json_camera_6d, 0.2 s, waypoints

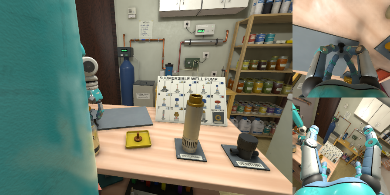R 245 -297 -31, -21 -25 94, 95 18 26, 126, tips 0 -73 123, 72 0 123, 0 72 123, -72 0 123. L -225 83 530, -1 95 32, -34 30 -89, 22, tips 0 18 123, 18 0 123, 0 -18 123, -18 0 123. Base. Head 60 19. Camera 307, 0 -95 -33
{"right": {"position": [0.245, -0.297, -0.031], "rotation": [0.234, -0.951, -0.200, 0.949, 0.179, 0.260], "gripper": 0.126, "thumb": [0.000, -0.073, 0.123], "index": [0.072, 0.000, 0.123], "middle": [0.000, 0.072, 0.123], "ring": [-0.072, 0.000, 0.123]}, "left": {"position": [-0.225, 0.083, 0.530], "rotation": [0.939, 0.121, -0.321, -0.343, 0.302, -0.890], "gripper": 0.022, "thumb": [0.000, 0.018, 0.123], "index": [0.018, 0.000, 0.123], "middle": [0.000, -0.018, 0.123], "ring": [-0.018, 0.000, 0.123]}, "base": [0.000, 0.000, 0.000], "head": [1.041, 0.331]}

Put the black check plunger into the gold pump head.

{"right": {"position": [0.245, -0.297, -0.032], "rotation": [0.234, -0.951, -0.200, 0.949, 0.179, 0.260], "gripper": 0.126, "thumb": [0.000, -0.073, 0.123], "index": [0.072, 0.000, 0.123], "middle": [0.000, 0.072, 0.123], "ring": [-0.072, 0.000, 0.123]}, "left": {"position": [-0.225, 0.093, 0.534], "rotation": [0.939, 0.122, -0.321, -0.343, 0.303, -0.889], "gripper": 0.013, "thumb": [0.000, 0.013, 0.123], "index": [0.012, 0.000, 0.123], "middle": [0.000, -0.013, 0.123], "ring": [-0.013, 0.000, 0.123]}, "base": [0.000, 0.000, 0.000], "head": [1.041, 0.331]}
